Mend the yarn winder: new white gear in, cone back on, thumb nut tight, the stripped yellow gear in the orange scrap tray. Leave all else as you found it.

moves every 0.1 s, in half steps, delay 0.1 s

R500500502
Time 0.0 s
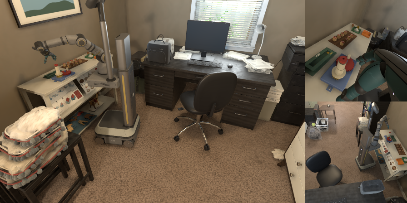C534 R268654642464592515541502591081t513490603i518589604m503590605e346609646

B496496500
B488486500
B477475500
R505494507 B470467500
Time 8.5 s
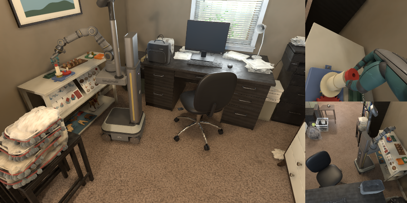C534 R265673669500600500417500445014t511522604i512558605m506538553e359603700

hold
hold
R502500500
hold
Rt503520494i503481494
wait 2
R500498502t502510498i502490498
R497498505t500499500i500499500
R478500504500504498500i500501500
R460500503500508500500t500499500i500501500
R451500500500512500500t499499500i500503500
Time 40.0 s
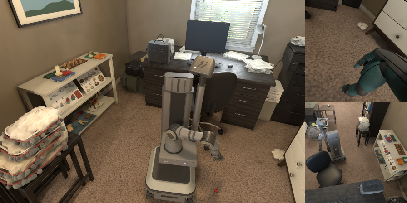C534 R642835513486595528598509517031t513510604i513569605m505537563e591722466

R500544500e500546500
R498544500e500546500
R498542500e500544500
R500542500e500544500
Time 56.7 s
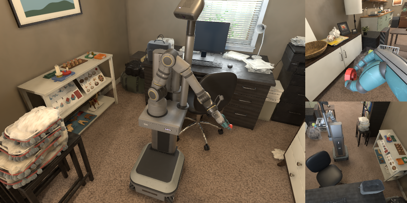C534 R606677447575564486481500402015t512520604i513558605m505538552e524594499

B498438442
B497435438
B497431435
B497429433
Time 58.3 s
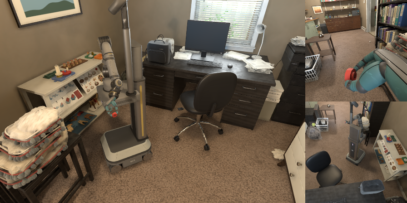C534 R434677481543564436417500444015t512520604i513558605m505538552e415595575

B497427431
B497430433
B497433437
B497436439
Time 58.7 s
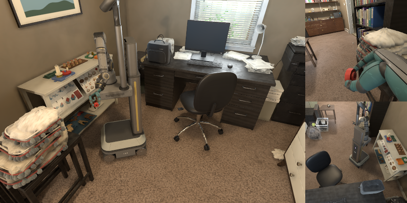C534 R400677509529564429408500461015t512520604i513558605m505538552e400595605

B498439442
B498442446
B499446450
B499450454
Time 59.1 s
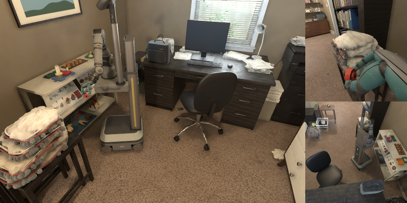C534 R377677537518564426403500477015t512520604i513558605m505538552e392595633

B499455457
B499460462
B499465466
B500470471
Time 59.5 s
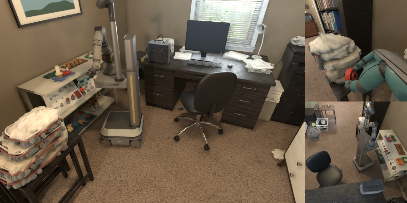C534 R363677560509564424401500488015t512520604i513558605m505538552e389595654

B500475476
B500480482
B500485487
B500491491
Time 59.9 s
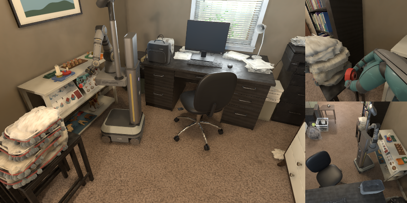C534 R356677573504564423400500495015t512520604i513558605m505538552e388595666

hold
hold
R498500500
hold
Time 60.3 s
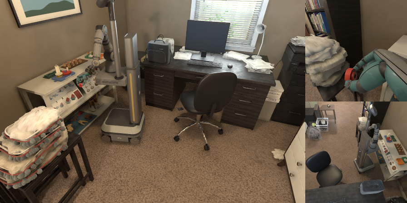C534 R355677575503564424400500496015t512520604i513558605m505538552e388595669

hold
R480492512498504502500
R457486521497510505500
R425476537495516507500
R403470549493522509500
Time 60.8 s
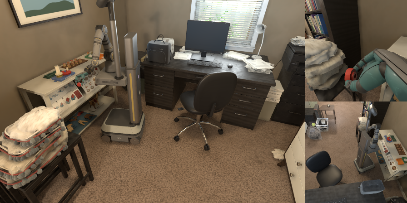C534 R351676577499564423400498499015t512520604i513558605m505538552e388594670

R380462561492526512500
R370458569490528514500
R363456576489530516500
R364458582491530518500
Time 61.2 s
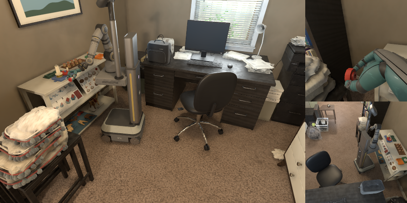C534 R329669587483559421401491515015t512520604i513558605m505538552e387593674

R369462591491528518500
R375464600493528517500
R383468611495526517500
R390472618497526517500
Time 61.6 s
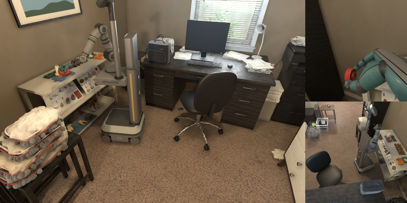C534 R306663603463552423407482532015t512520604i513558605m505538552e385593677

R400476629497524517500
R409480635499524516500
R421484643500524514500
R432490647500524512500
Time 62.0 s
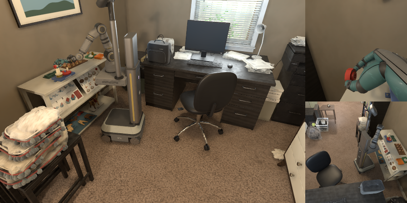C534 R288658626447547429415474546015t512520604i513558605m505538552e384593679

R443494654502522510500
R452500658502522510500
R460504661501522508500
R469510662501522504500
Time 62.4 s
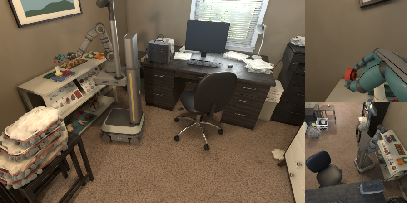C534 R277657654435544437424468556015t512520604i513558605m505538552e382593683

R477514662500520502500
R487522662500520500500
R497530663499520496500
R509538661497522494500
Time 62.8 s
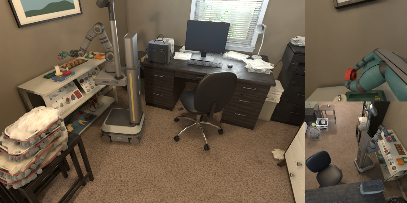C534 R273660683428543446432467565015t512520604i513558605m505538552e378594686

R522546656496522490500
R536554650494522489500e465512518
R548562642491522485500e463514520
R558568636489522486500e459518523
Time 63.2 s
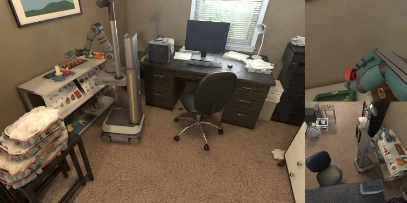C534 R278669711424546454439473574015t512520604i513558605m505538552e373595690

R565572631487522484500e457522532
R566576627485522484500
R557582610485520484500
R546588590485516484500
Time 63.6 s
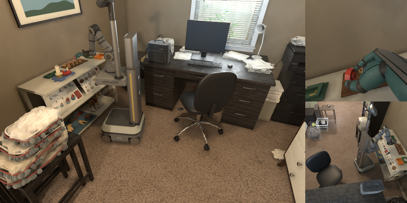C534 R289682734423549461448485584015t512520604i513558605m505538552e365599695

R530588560485510486500
R519582537486506488500
R509570519488504490500
R504554510491502493500
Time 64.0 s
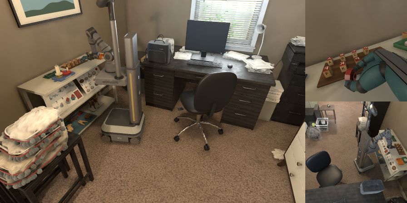C534 R295697744424552460452496588015t512520604i513558605m505538552e355608703

R501530504
R500512502
R500502500500500498500
hold
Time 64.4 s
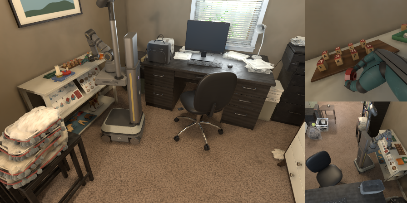C534 R295703745425552459452500588015t512520604i513558605m505538552e351612705

hold
R500504500511500504500
R500508498520500511500
R500514498527500514500
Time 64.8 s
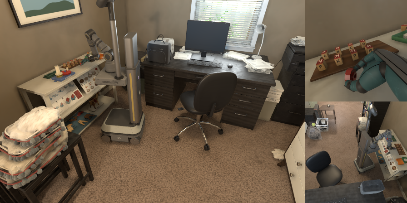C534 R295703745425553461452497588015t512520604i513558605m505538552e351612705

R500512498527500514500e469534497
R502514500524500512500
R502514500520500509500
R500512500511500506500
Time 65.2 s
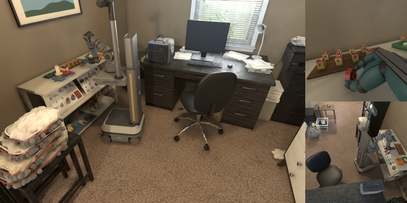C534 R295706745421552469453479586015t512520604i513558605m505538552e346618705

hold
hold
hold
Rt501506499i501493498
Rt500502500i500498500
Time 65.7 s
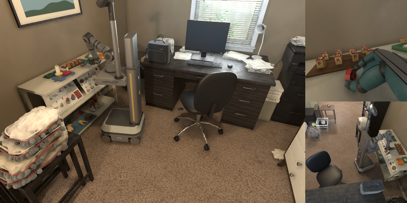C534 R295707745420552471454476585015t512520604i513558605m505538552e344620706

R500498500t500499500i500501500
Rt500499500i500501500
R500496500t500498500i500502500
R498494500500500498500t500498500i500502500
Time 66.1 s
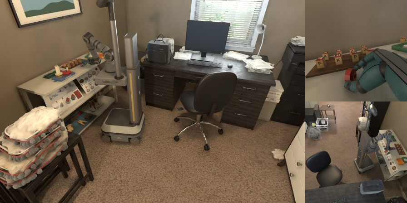C534 R295707745420552471454476585018t512518604i512560606m505538552e344620706

R498492500499502492500t500495500i500506500m500500502
R498490500499506484500t500494500i500507500m500499505
R498486500503508467500
R496484499504508451500m500500505
